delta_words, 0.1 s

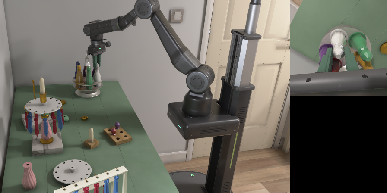R -244 675 1826, 0 100 0, -50 0 -87, 23. Base. Camera 867, 2 43 90, 100 -6 0

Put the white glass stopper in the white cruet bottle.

R down 6 close 23 B500500500
